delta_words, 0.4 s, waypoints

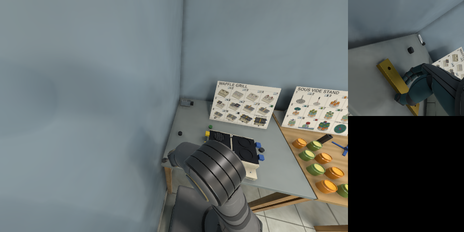R 57 680 329, 20 98 -4, 21 -1 98, 33, tips 13 17 104, 20 63 105, 5 63 105. Base. Camera 694, 0 71 70, 100 0 0

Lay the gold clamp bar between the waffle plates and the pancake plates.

R right 0 close 17t501513498i500492500m500492499
